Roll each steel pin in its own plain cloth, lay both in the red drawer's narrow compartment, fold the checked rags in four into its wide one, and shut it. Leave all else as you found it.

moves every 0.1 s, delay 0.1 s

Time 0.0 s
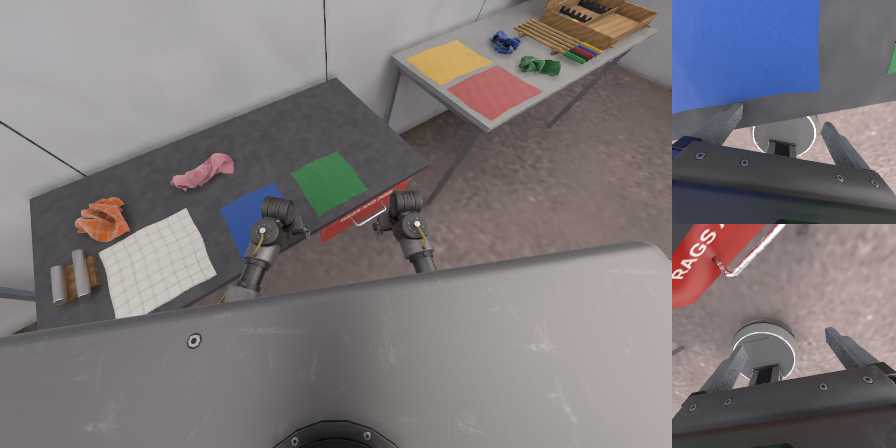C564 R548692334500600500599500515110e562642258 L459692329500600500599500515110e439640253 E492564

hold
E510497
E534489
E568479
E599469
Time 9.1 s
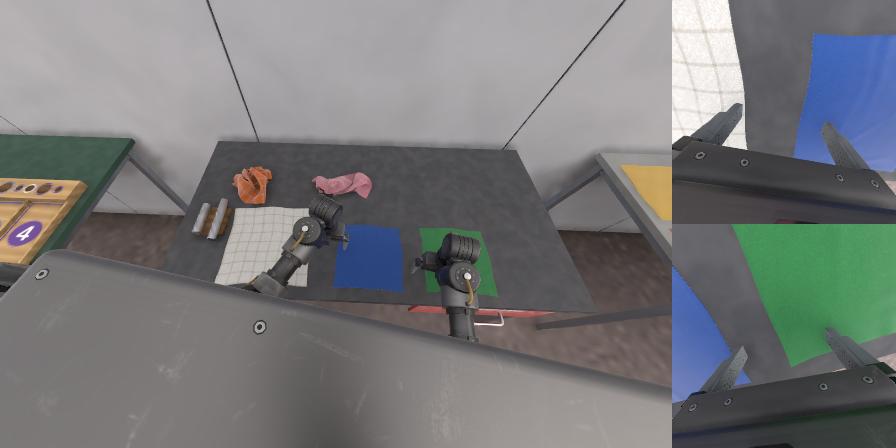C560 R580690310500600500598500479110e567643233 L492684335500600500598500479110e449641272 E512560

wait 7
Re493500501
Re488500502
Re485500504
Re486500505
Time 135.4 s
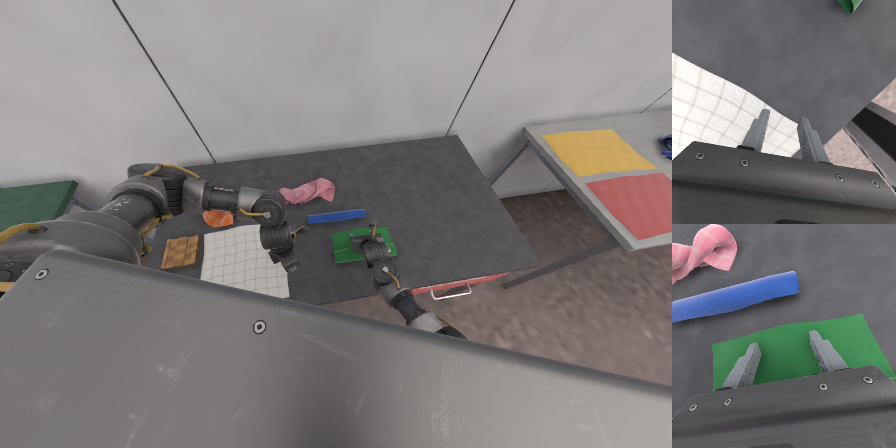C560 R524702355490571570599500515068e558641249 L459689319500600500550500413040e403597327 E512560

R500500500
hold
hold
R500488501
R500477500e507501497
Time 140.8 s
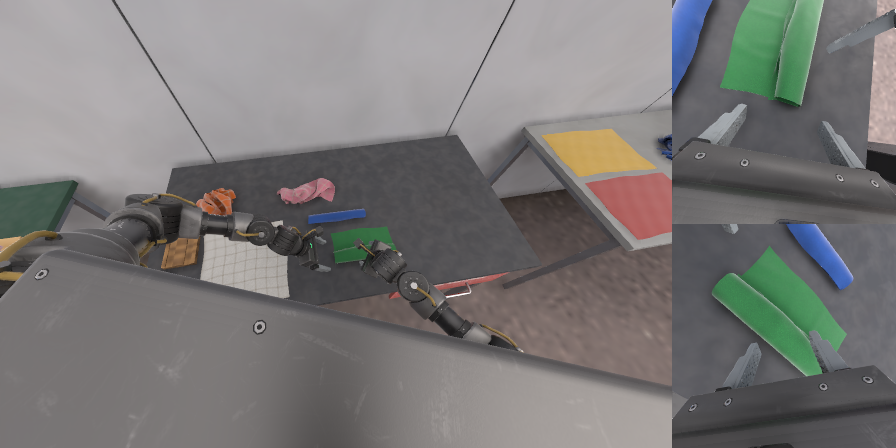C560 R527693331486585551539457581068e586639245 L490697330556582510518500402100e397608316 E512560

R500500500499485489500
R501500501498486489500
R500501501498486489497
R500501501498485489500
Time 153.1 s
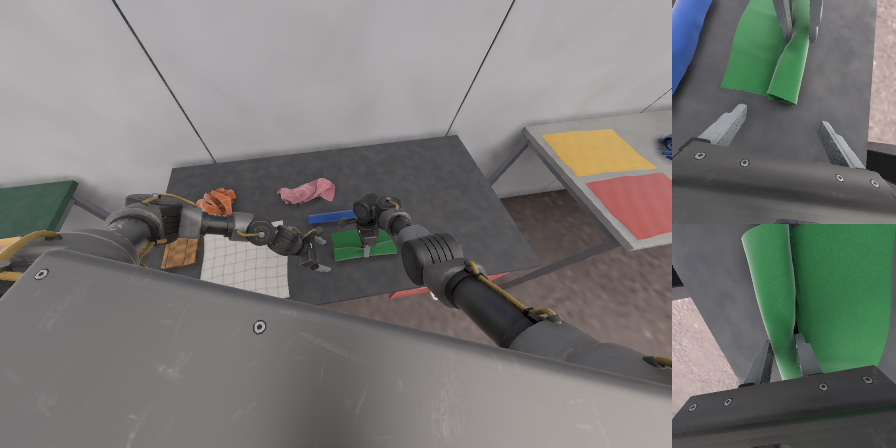C560 R527702335505594467486533593031e549613293 L490697329556582510518500402100e397608316 E512560

R500499502509500501500
R500501501512500502510
R500501502515500503500
R500501502516500502500
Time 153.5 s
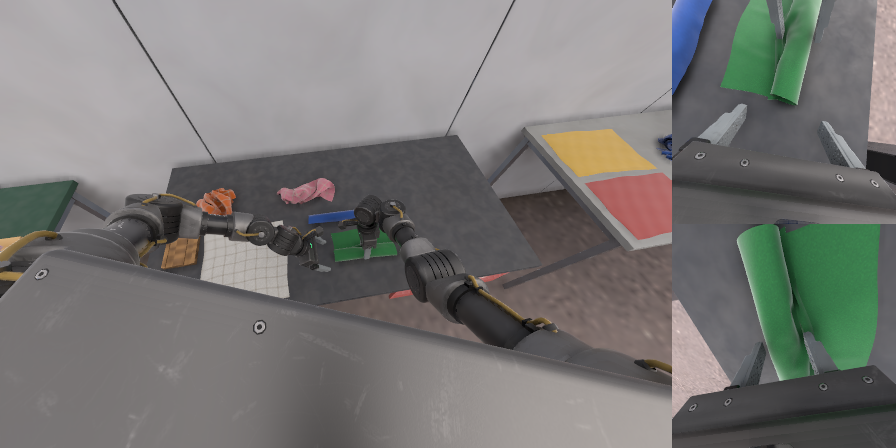C560 R527702336503598482486519597054e553623284 L490697330556582510518500402100e397608316 E512560

R500500502516500502500
R500500501516500503500
R501500501517500503500
R500500500518500503504
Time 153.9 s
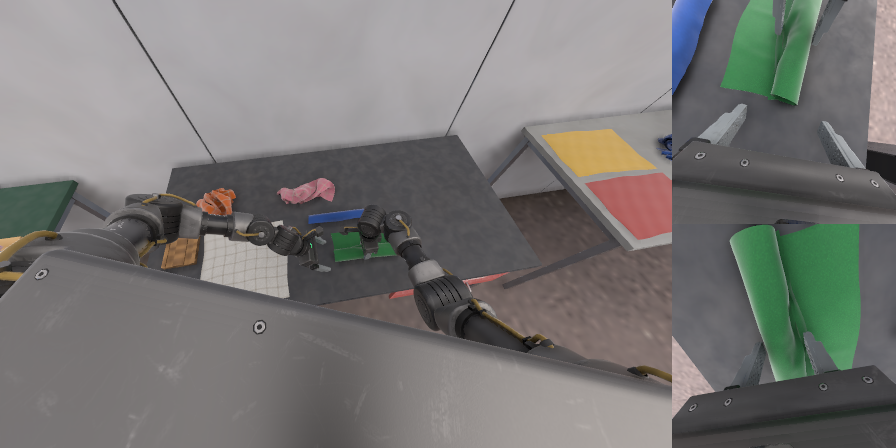C560 R527702337500600504486496599054e561631272 L490697329556582510518500402100e397608316 E512560

R500500500518500503500
R499499500517500503504
R500498501517500503500
R499498501517500503500
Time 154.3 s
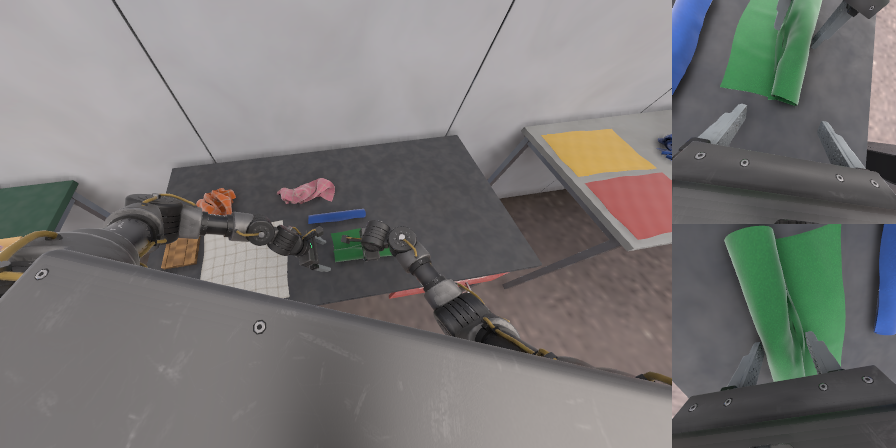C560 R527701337497596527486473595059e573635264 L490697330556582510518500402100e397608316 E512560

R500499501517500503500
R500499500517499503494
R501499499511499502500
R501500497
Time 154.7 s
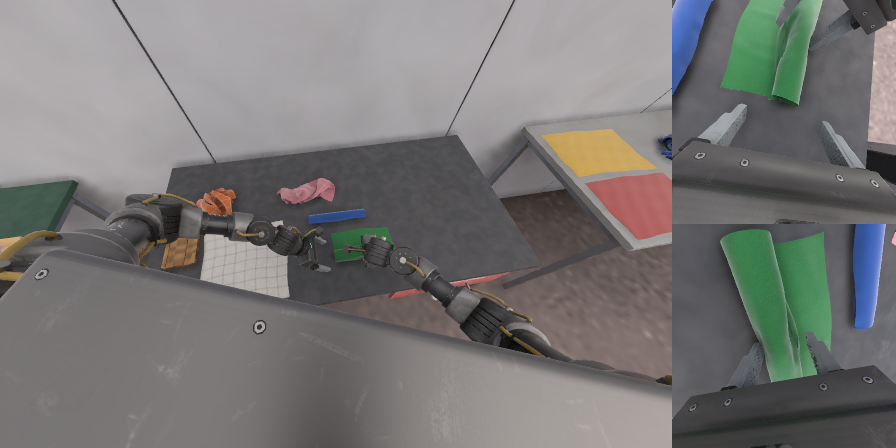C560 R527701337493589546487454588053e586633262 L490697330556582510518500402100e397608316 E512560

R500501497501500500494
R500503496
R500502497500500500494
R501502497
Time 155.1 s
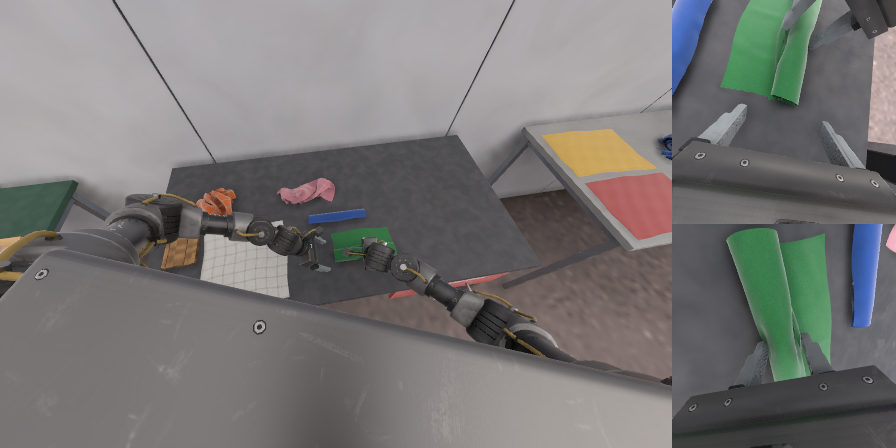C560 R527702336493588547487453587041e587634261 L490697329556582510518500402100e397608316 E512560

R501501498500500500494
hold
hold
R500500500500500500497
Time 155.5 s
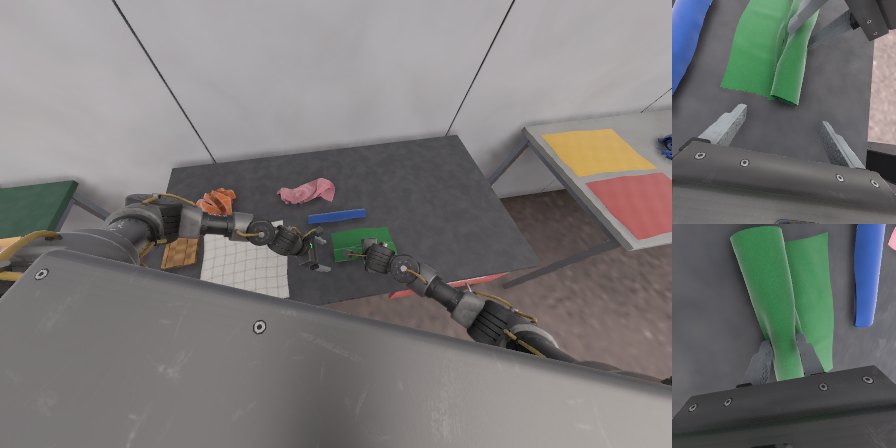C560 R527702335493588547487453587035e587634261 L490697330556582510518500402100e397608316 E512560

hold
hold
R500500500500500500494
hold
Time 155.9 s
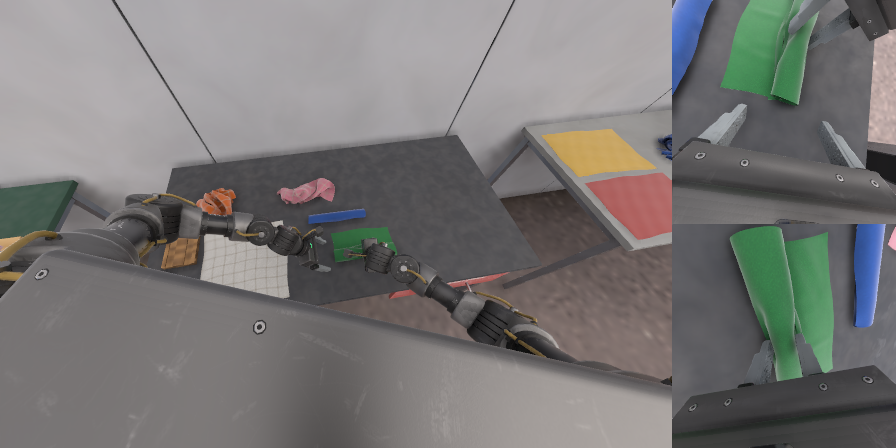C560 R527702335493588547487453587031e587634261 L490697330556582510518500402100e397608316 E512560

hold
hold
R500499501493500499494
R500499502487500498500
R500499503483501497500
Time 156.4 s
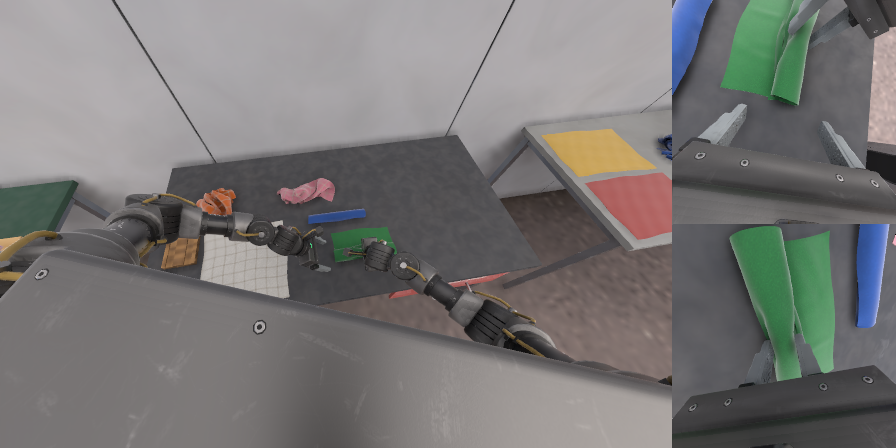C560 R527702336494592539486461591031e582635261 L490697330556582510518500402100e397608316 E512560

R500499503483501497500
R500499502482500497500
R500499501482500497500
R500499501482500497500
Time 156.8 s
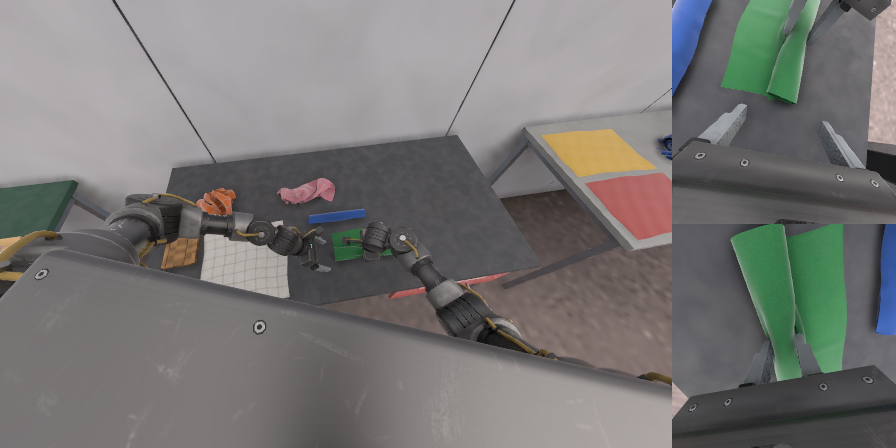C560 R527702337498599516486484598031e568634267 L490697329556582510518500402100e397608316 E512560

R500499502482500497500
R499499502482500498500
R499499502482500497500
R500500502483500497500
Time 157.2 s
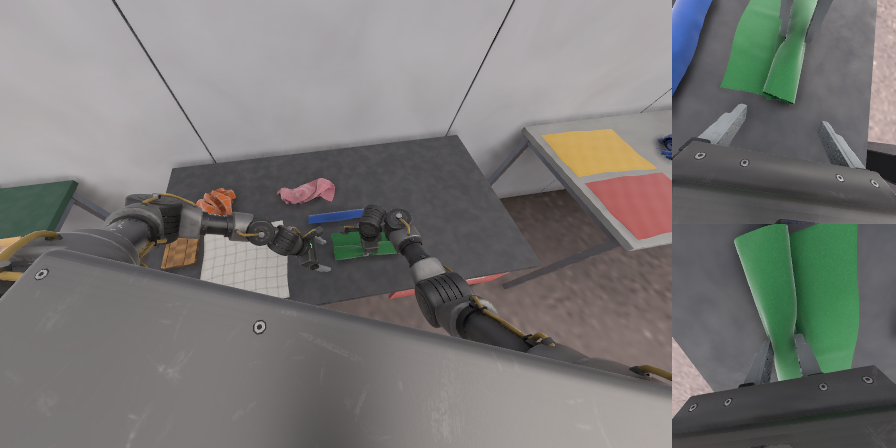C560 R527702337501600491486509599031e556626280 L490697330556582510518500402100e397608316 E512560

R500499501484500497500
R500499500489500499500
hold
hold
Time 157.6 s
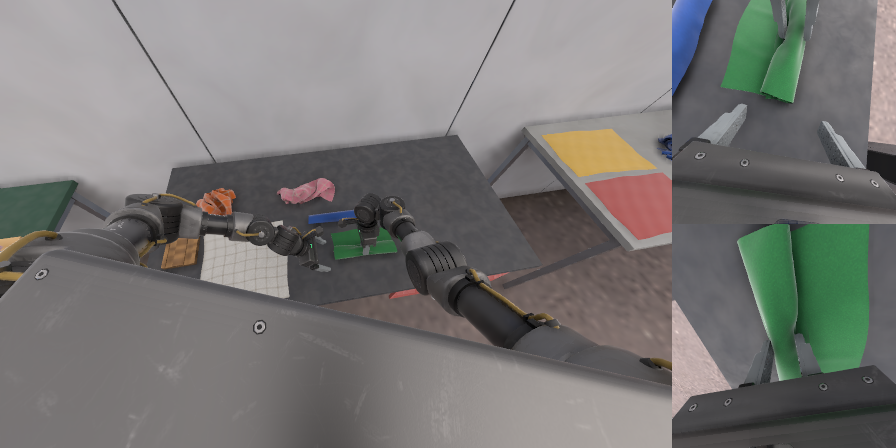C560 R527702337503597476486524596031e552616290 L490697329556582510518500402100e397608315 E512560

hold
hold
hold
hold
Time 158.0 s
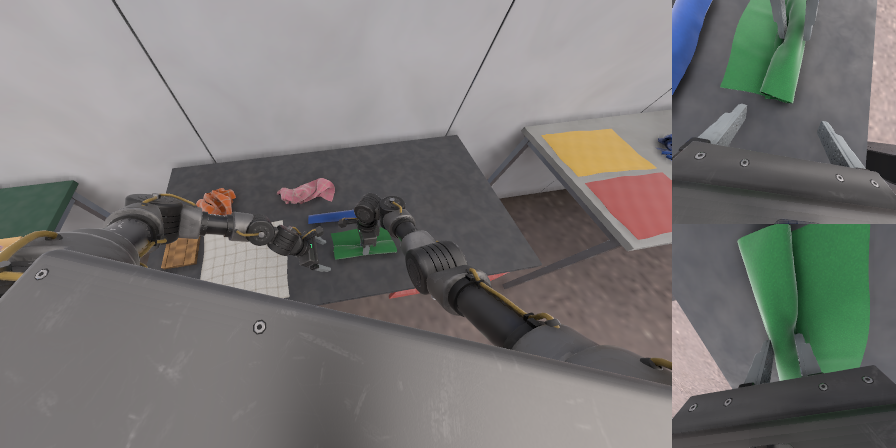C560 R527702338503597476486524596031e552617291 L490697329556582510518500402100e397608316 E512560

hold
hold
hold
hold
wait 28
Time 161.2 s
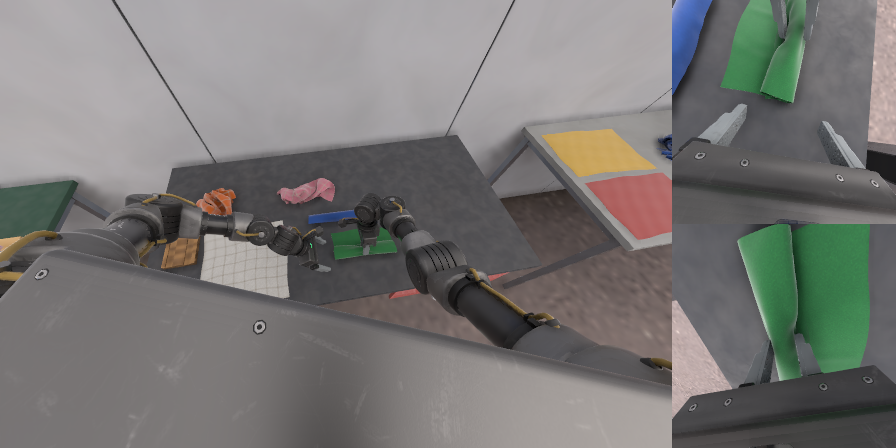C560 R527702338503597476486524596031e552617291 L490697329556582510518500402100e397608316 E512560

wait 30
R500500499500500499519
hold
hold
R500499499
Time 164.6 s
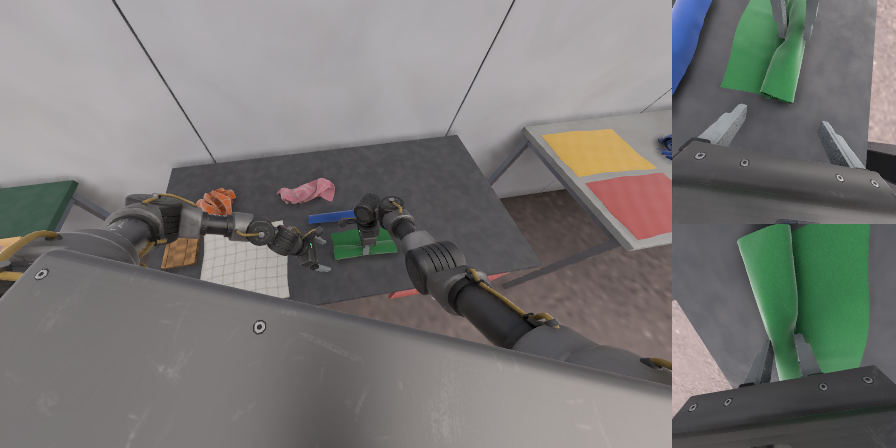C560 R527702338504597477486524596041e552617290 L490697329556582510518500402100e397608316 E512560

hold
R499495501502500501500
R499489502507500502500
R500483502510500502500
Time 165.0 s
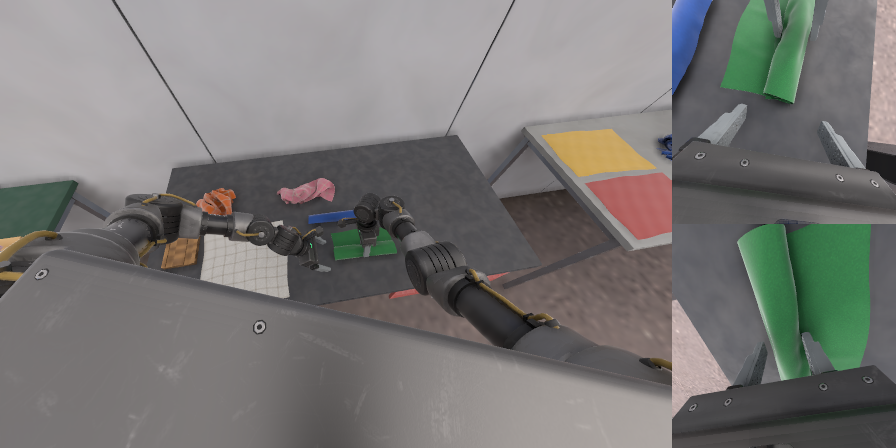C560 R526701338503598478486522596050e553619288 L490697329556582510518500402100e397608316 E512560

R501481501511500502500
R500485500510504502500
R499492500509510504503
R498498500507514506500
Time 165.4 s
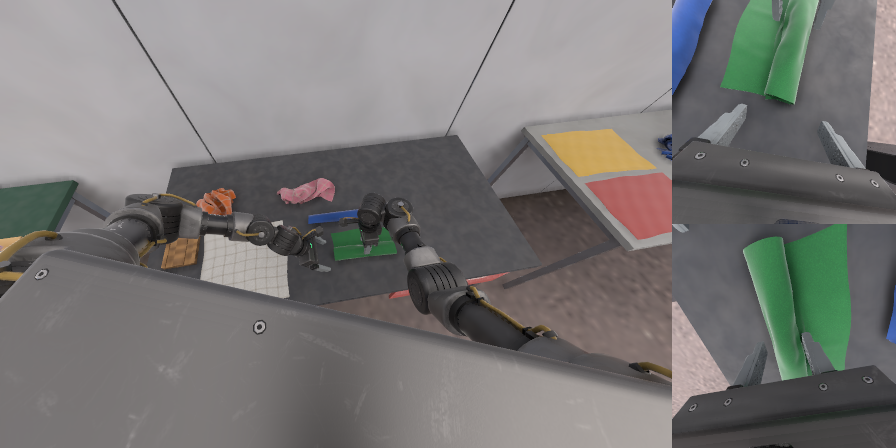C560 R526694338500600492488508599050e554627278 L490697330556582510518500402100e397608316 E512560

R499500500506516507505
R499500500506516507500
R499500499506516507500
R499500499507516507500
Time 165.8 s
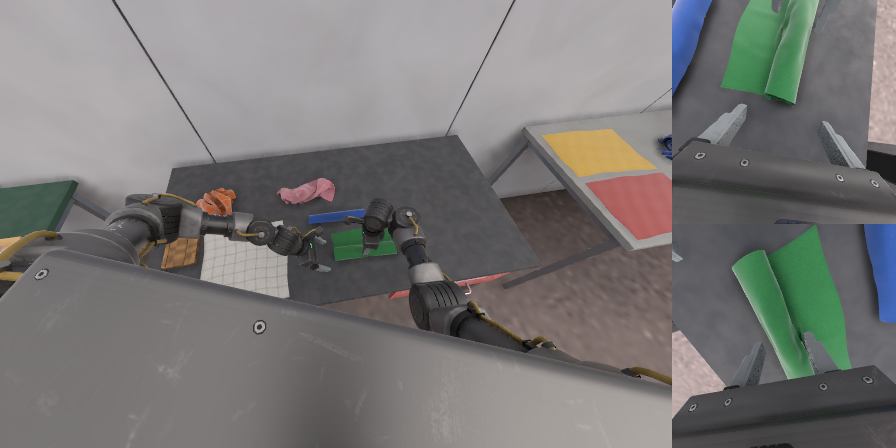C560 R526694338491600502509499600055e555632270 L490697329556582510518500402100e397608316 E512560

R499500499507516507500
R499500499507516507500
R499500499506516507504
R499499499506516507500
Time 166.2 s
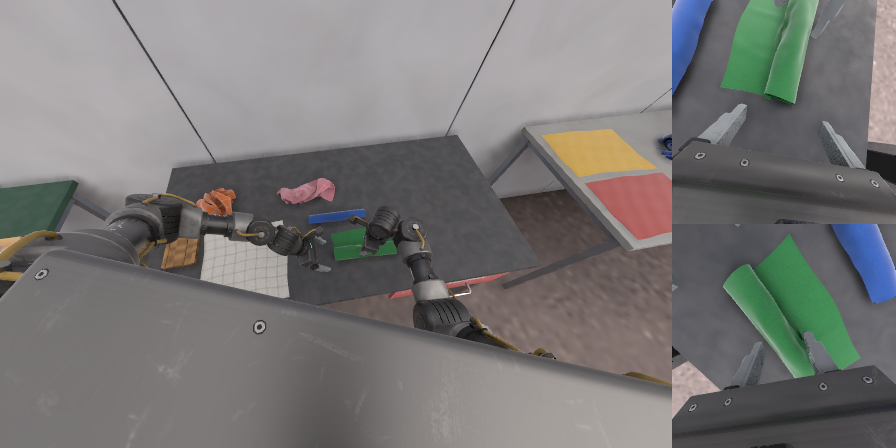C560 R525694338483598514531492595055e558637261 L490697330556582510518500402100e397608316 E512560

R500499499506516507505
R500500498507516507500
R499500498507516507500
R500499499507516507500
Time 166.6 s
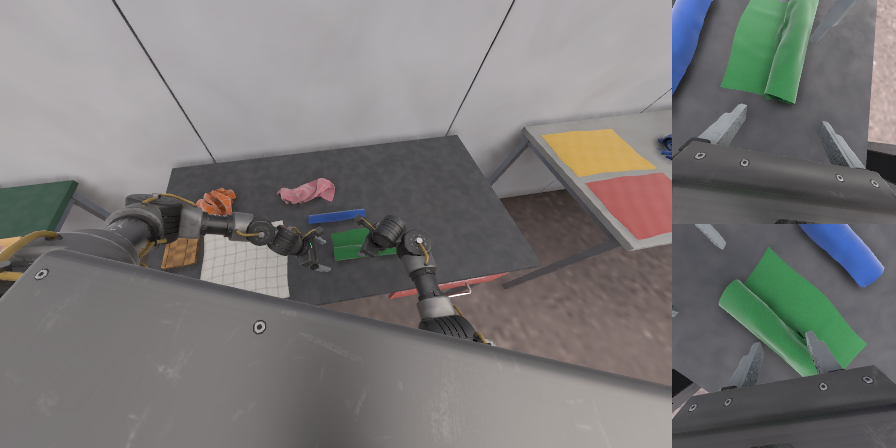C560 R525694337479594526551488585060e562640252 L490697329556582510518500402100e397608316 E512560

R500499500506516507503
R501499499506516507500
R501499499507516507500
R501499499507516507500
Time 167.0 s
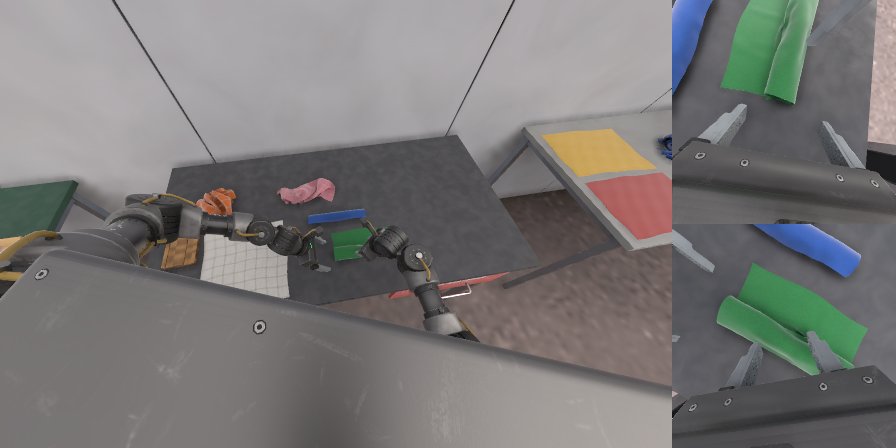C560 R525693337477589538570488571063e566642244 L490697329556582510518500402100e397608316 E512560

R501499499507515507503
R501499499507515507500
R501499499507516507500
R501499500506516507500
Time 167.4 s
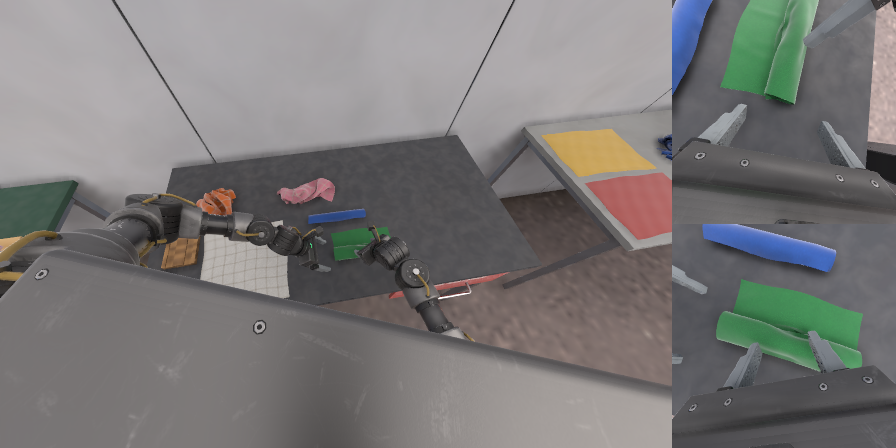C560 R526693337478583551584489554066e568643237 L490697330556582510518500402100e397608316 E512560

R500499500506516507503
R501499501507516506500
R501499501507516506500
R502499501507516507500
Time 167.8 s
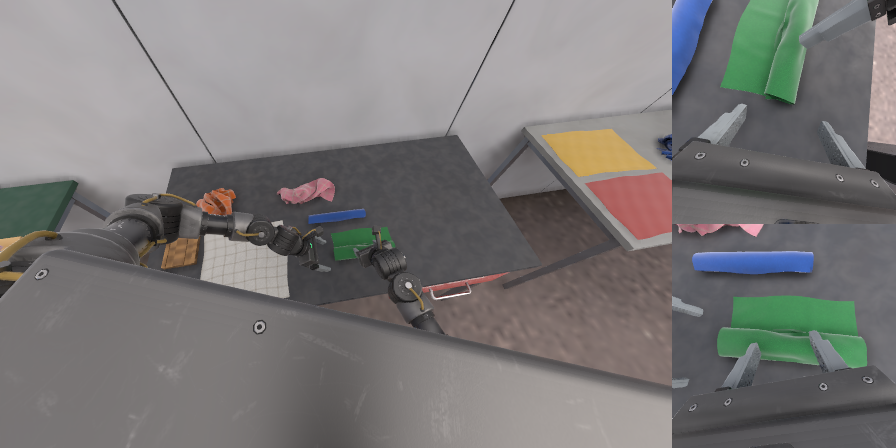C560 R526693337483577562594494534069e566644232 L490697330556582510518500402100e397608316 E512560

R501499501506516507500
R501505501505513505500
R500513504
R500515504
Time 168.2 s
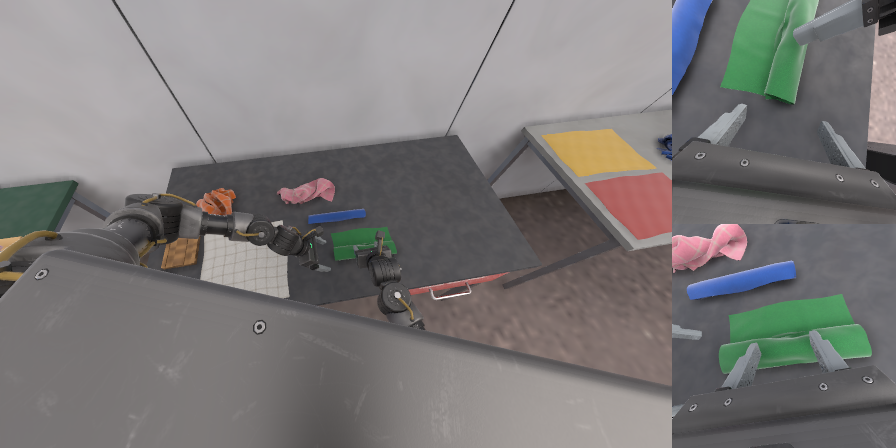C560 R526694338490571570599500515069e561644229 L490697330556582510518500402100e397608316 E512560

hold
hold
hold
hold
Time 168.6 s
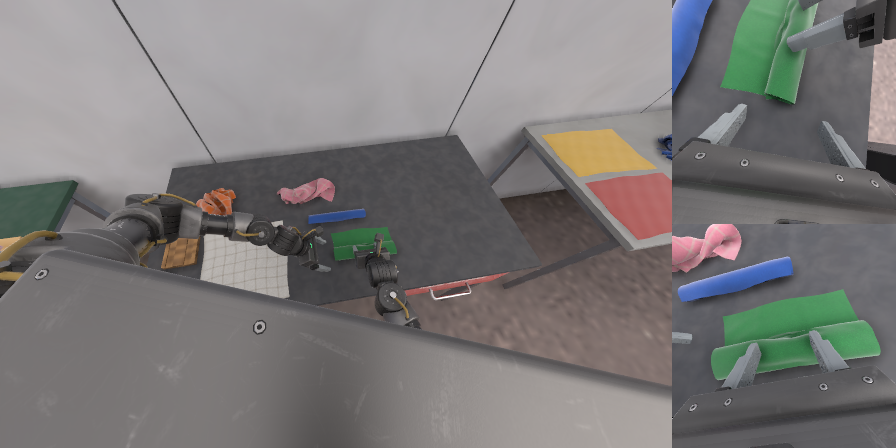C560 R526697339490570570599500514069e561644230 L490697330556582510518500402100e397608316 E512560

hold
hold
hold
hold
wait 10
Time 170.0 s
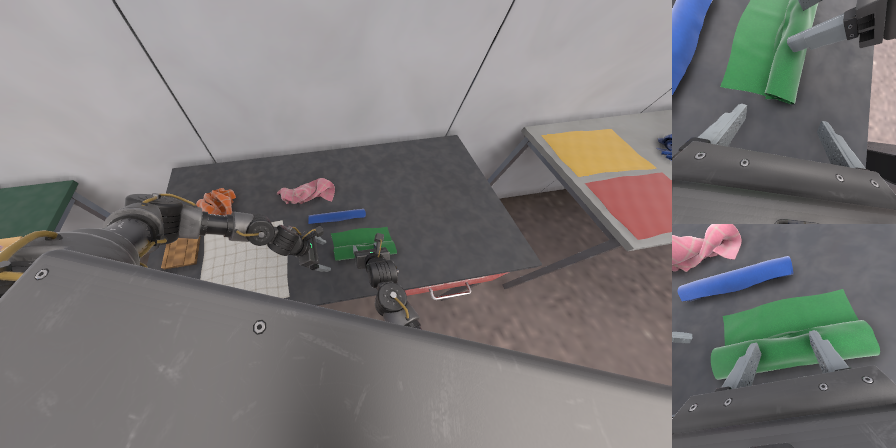C560 R526697339490570570599500515069e561644230 L490697330556582510518500402100e397608316 E512560

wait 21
R500501500
R500502500
R500502503
R499503507
R499503510
R499504510
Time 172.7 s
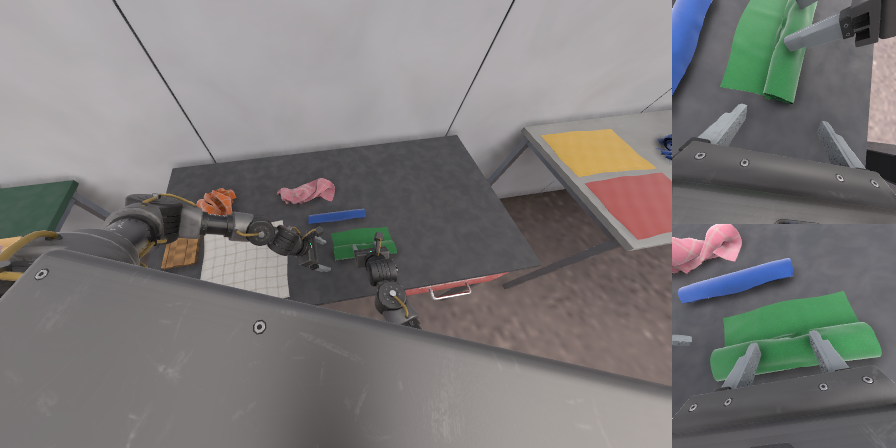C560 R526697341490570571599500515069e560644232 L490697330556582510518500402100e397608316 E512560

R499506509
R499507508
R499506506
hold
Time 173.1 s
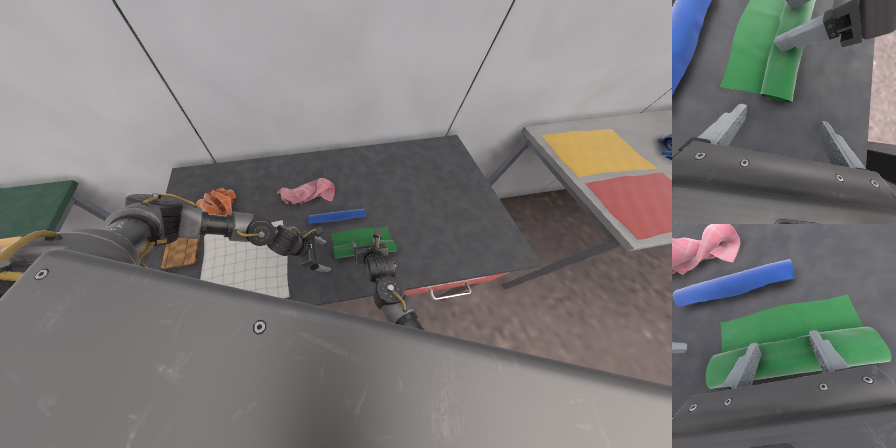C560 R526698344490570570599500515069e559643235 L490697329556582510518500402100e397608316 E512560

R500499500
hold
hold
hold
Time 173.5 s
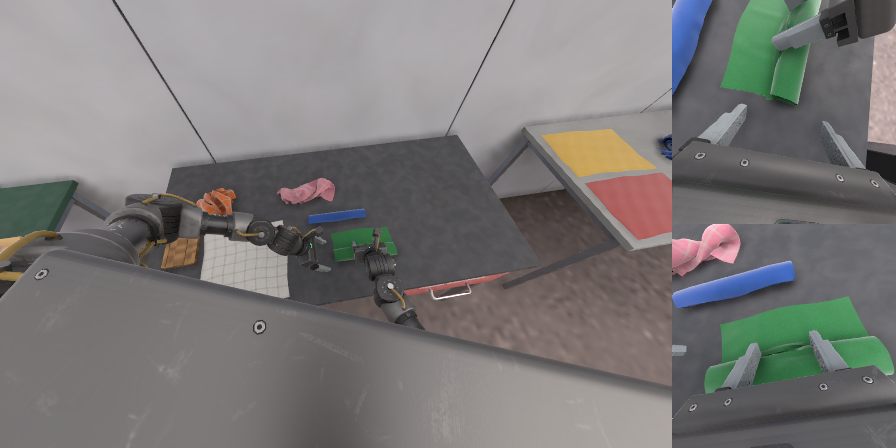C560 R526698344490570570599500515069e559643235 L490697330556582510518500402100e397608316 E512560

hold
hold
R500492501
R500484501500499499500
R500485501499495496500e510499504
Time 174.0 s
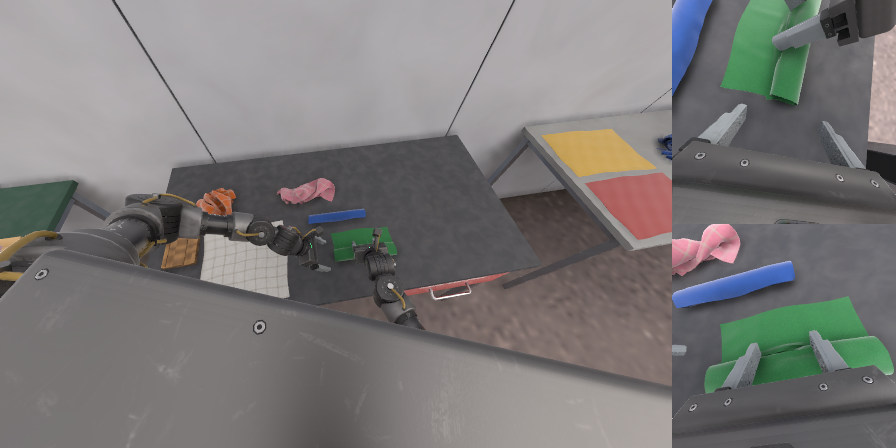C560 R526696344490571570599500515069e559643235 L490697330556582510518500402100e397608316 E512560

R500493499499490492500
R500498499499486490500
R500500498499485489500
R500499497498485489500
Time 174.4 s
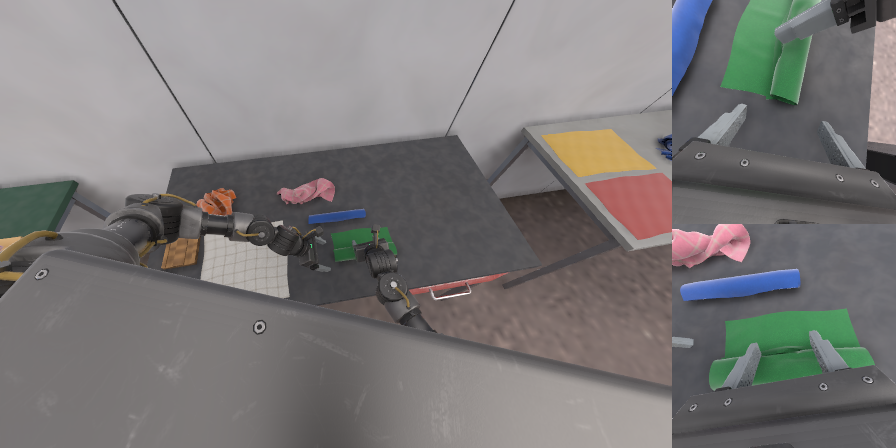C560 R525694344488573568595490528069e565643238 L490698330556582510518500402100e397608316 E512560

R499500496498485490500
R500499496498485490500
R500500495499485489497
R501500494499486489500
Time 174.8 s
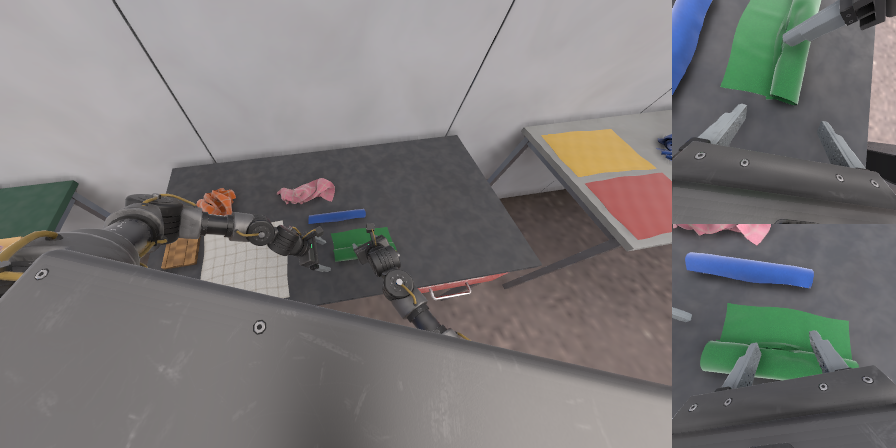C560 R525694342485576563586478547069e571642240 L490698330556582510518500402100e397608316 E512560

R501500495499486489500
R501500494498486490500
R500500494498485490500
R501500494498485489500
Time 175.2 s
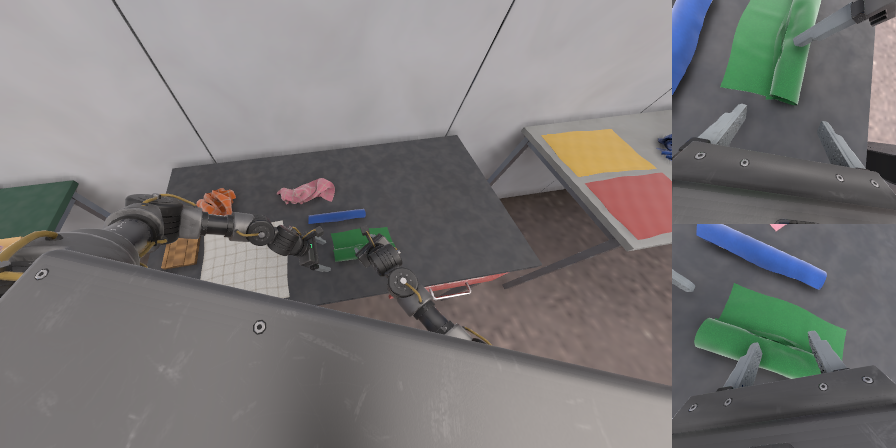C560 R526694340485579559571467562066e576641243 L490698330556582510518500402100e397608316 E512560

R501500494498485489500
R501500494498485489500
R501500494499486490500
R501500494499486490500
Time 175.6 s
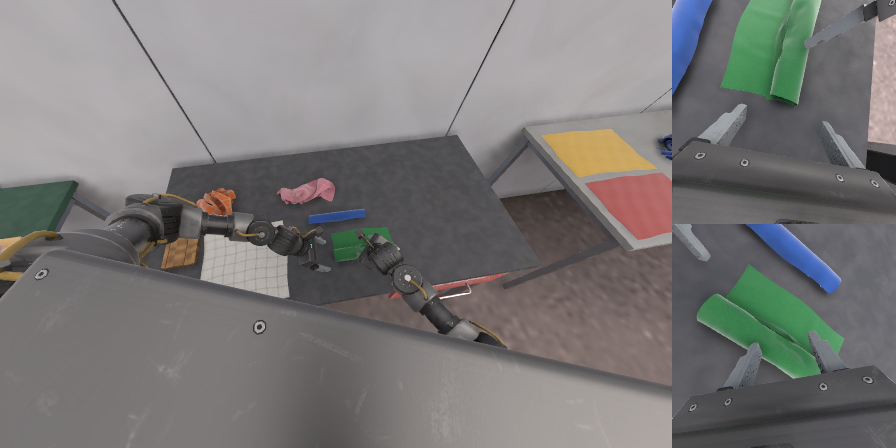C560 R526694338486583554552459575066e580640246 L490698330556582510518500402100e397608316 E512560

R501500494498485489497
R501500495498485489500
R501501495498486489500
R501501495499486490500
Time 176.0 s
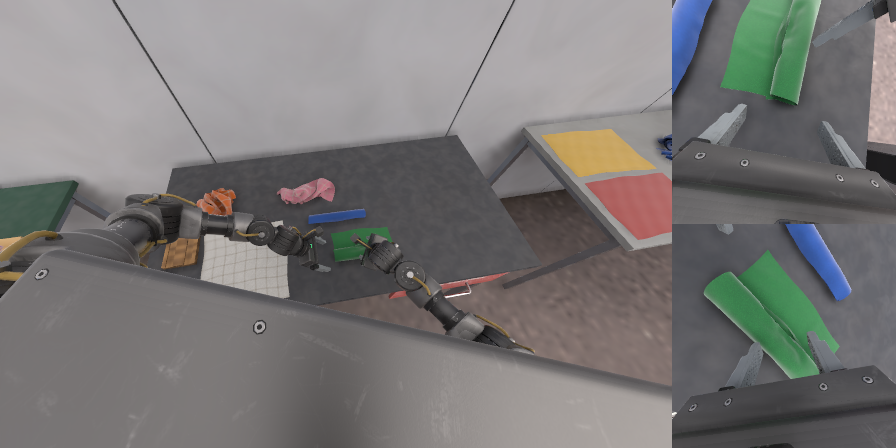C560 R526694336487586550529455584063e583639249 L490698330556582510518500402100e397608316 E512560

R501500496499486490500
R501500496498485489500
R501500497498485489500
R501501497498485489500
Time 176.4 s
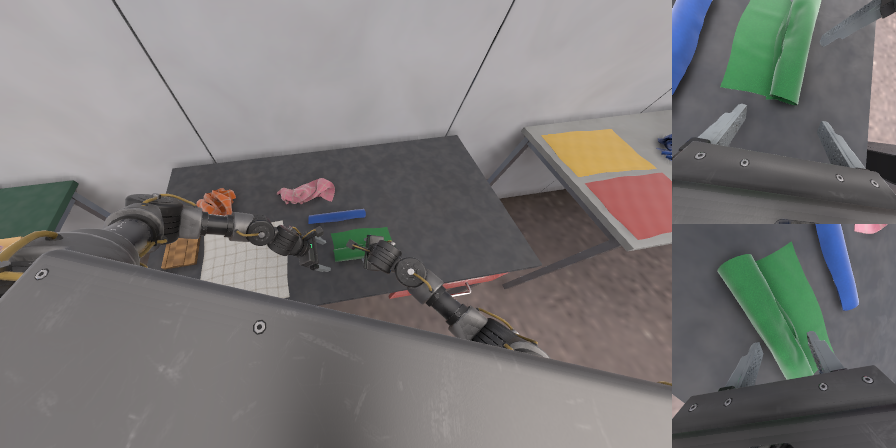C560 R527694334491588546506454589063e585637253 L490698330556582510518500402100e397608316 E512560

R501501498498486490500
R501503501499491493500
R500507504
R499512507
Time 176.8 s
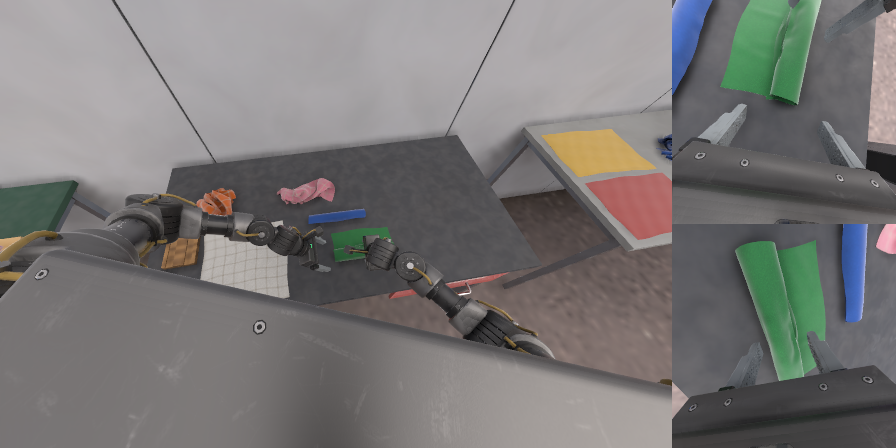C560 R527695334494590544487456589063e585636257 L490698330556582510518500402100e397608316 E512560

R498515508
R498515507
R499512505500500500494
R500508503
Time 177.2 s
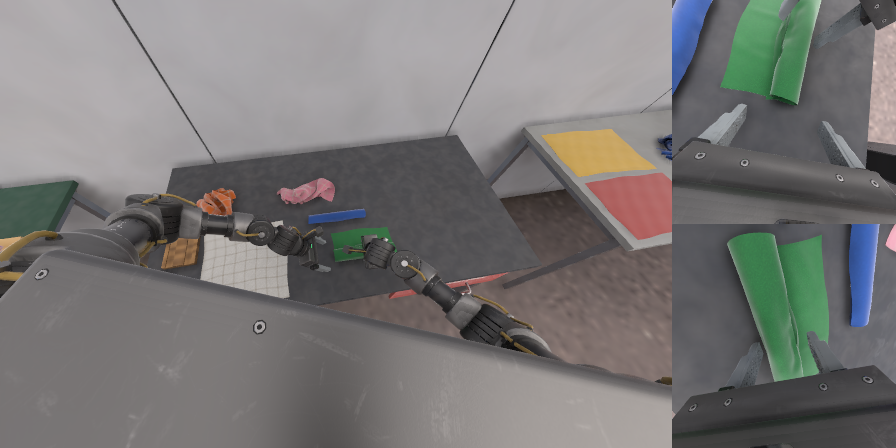C560 R527700337494590544487456589063e583635259 L490698329556582510518500402100e397608316 E512560

R500504500
R500502498500500501494
R501502496
R501502496500500500494
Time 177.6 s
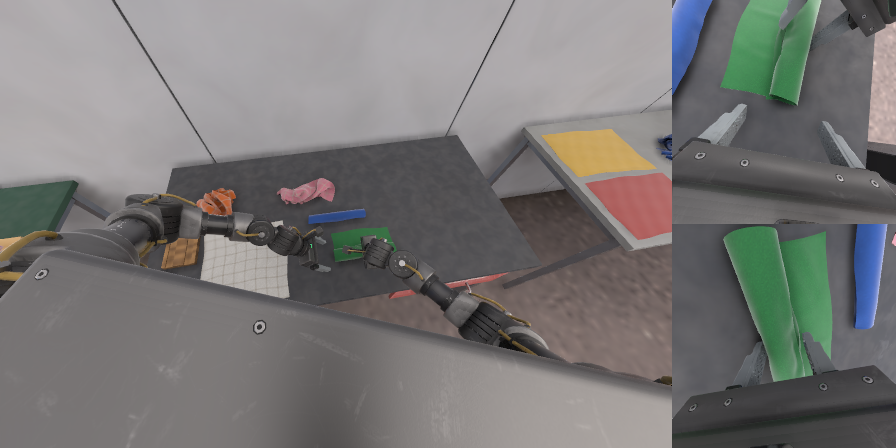C560 R527702337494590544487456589051e583635259 L490698330556582510518500402100e397608316 E512560

R501501495
R501500496500500500494
hold
R500500500500500500494
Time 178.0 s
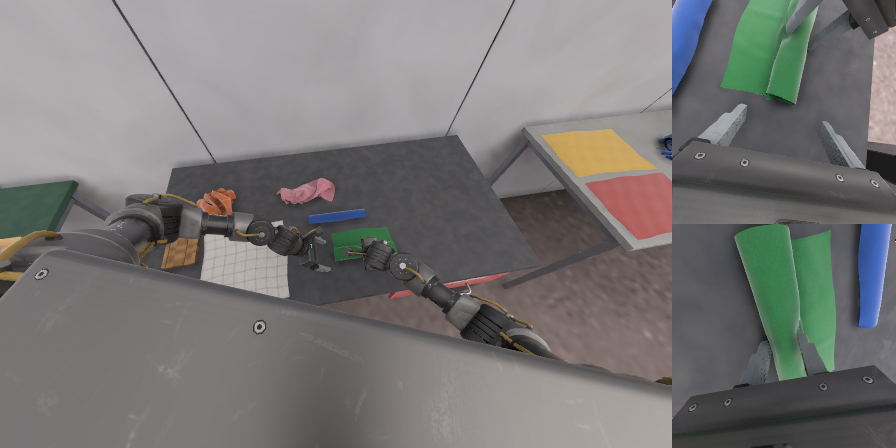C560 R527703335494590543487456589039e584635258 L490698330556582510518500402100e397608316 E512560

hold
hold
hold
hold
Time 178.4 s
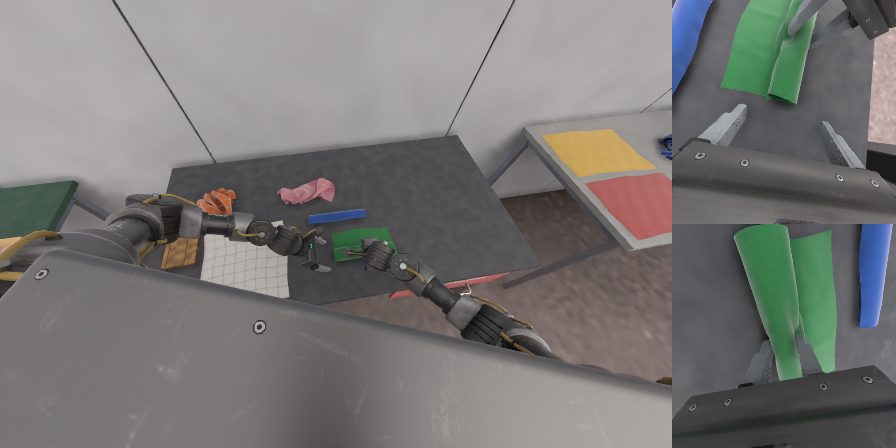C560 R527703335494590543487456589033e584635259 L490698329556582510518500402100e397608316 E512560

hold
hold
R500500500500500500495
hold
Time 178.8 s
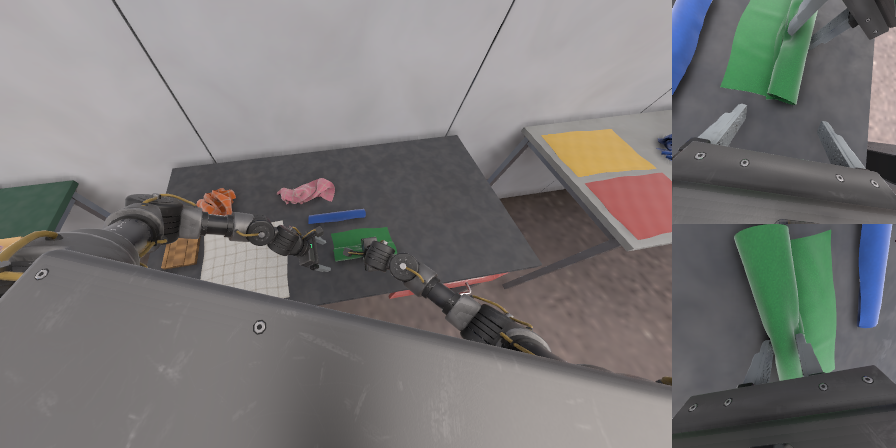C560 R527703335494590543487456589033e584635259 L490698330556582510518500402100e397608316 E512560

hold
hold
R500500500500500500495
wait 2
R500498501494500499500
R500497503489500498500
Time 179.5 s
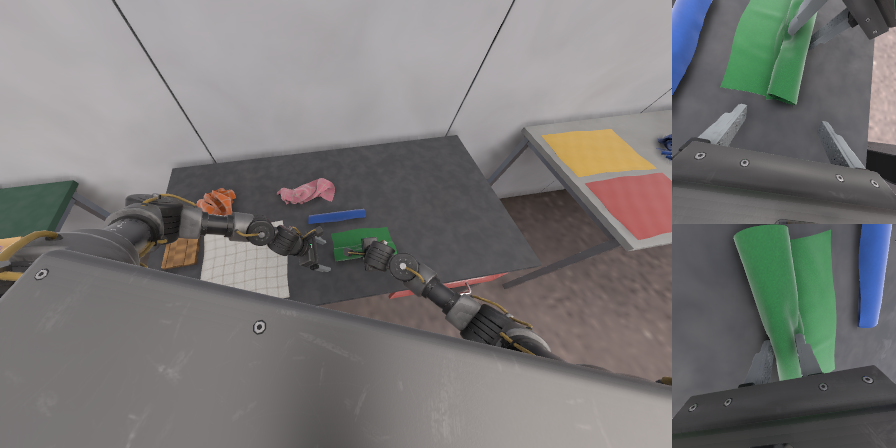C560 R527703335494591541487458590031e583636259 L490698330556582510518500402100e397608316 E512560

R499496504485500498500
R499495504486500498500
R499495504486500498500
R500497503485500497500
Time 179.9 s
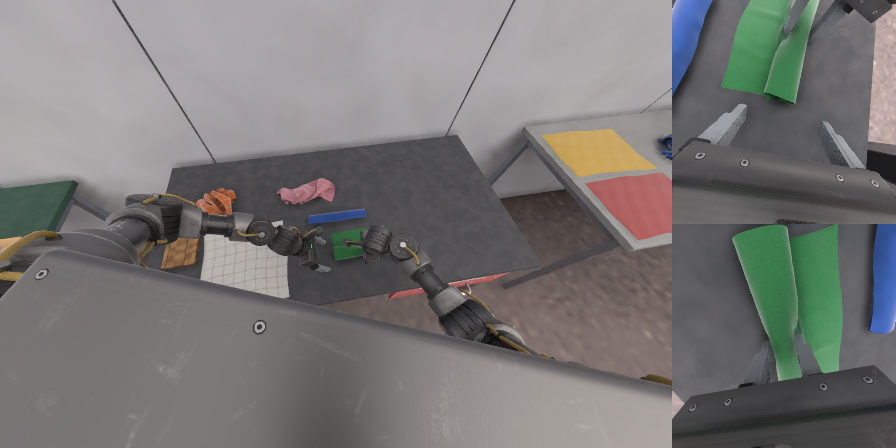C560 R527701337497597523486477596029e570636263 L490698329556582510518500402100e397608316 E512560

R500501502484500497495
R500502503484500497500
R499502503484500498500
R499503503485500498495
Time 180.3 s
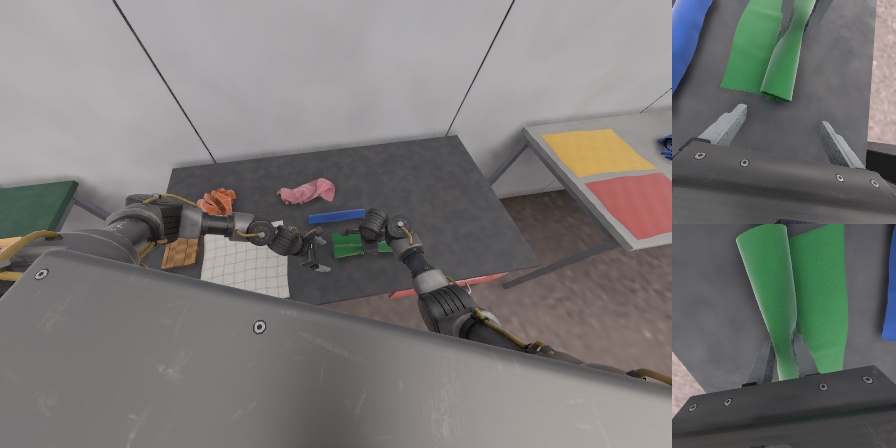C560 R526700339500600502485498599026e558631273 L490698330556582510518500402100e397608316 E512560

R500504503485501497500
R500507503484500497495
R500508503484500498500
R500509502485500498500
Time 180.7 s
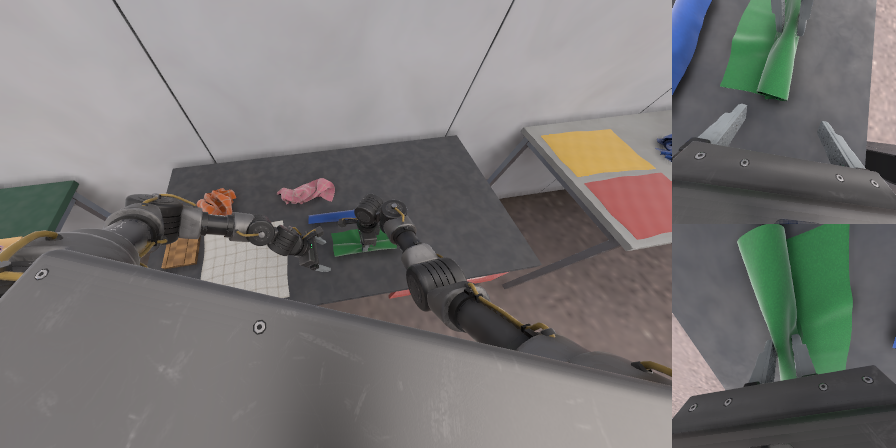C560 R526700341503598481485519597023e552619289 L490698330556582510518500402100e397608316 E512560

R501509500491501498500
R501509499496501499495
hold
R502509498500500500505
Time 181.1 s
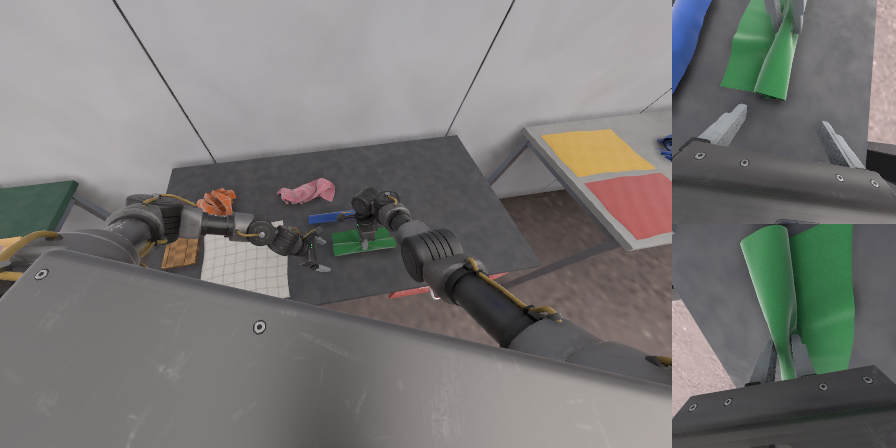C560 R526700341504596472486528595021e549611296 L490698330556582510518500402100e397608316 E512560

hold
R502510498501500500505
hold
R502510497500501500505
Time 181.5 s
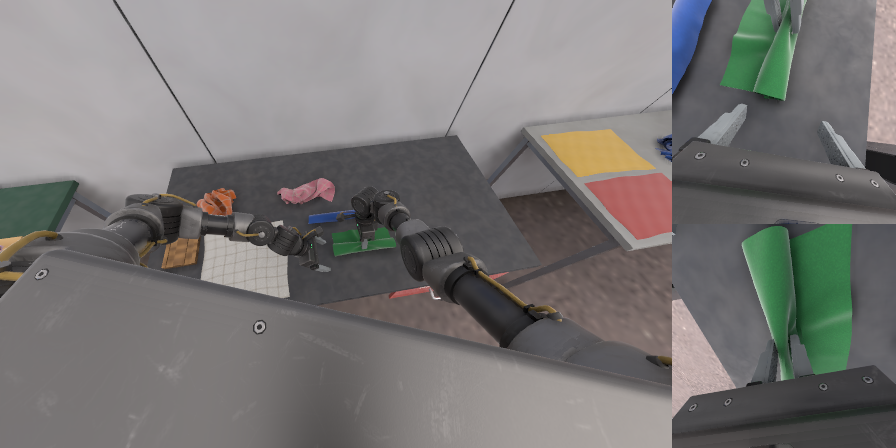C560 R526699342505596473485527595019e549611296 L490698330556582510518500402100e397608316 E512560

hold
R503511497500501500505
hold
R503512496500500500505
